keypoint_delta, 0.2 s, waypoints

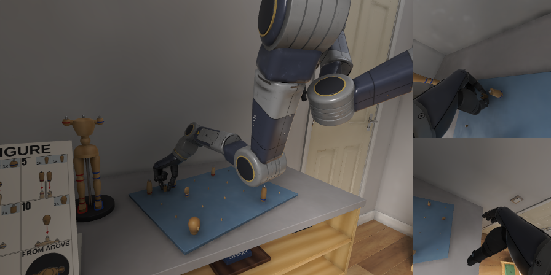R 323 25 835, 0 100 0, -19 0 98, 96, tips 15 -12 123, 21 106 124, 4 106 125, -13 107 122, -28 104 102. L -139 369 769, -4 99 -13, 95 0 -30, 3, tips 15 -33 124, 16 -58 125, 6 -44 69, -10 -40 61, -21 -40 55. Base. Camera 394, 1 22 97, 100 -4 0

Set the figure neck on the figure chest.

R500500500500500500500500500 L500499499496500501504500499t501490498i501509497m500500497r500500497l500501499 B500500500
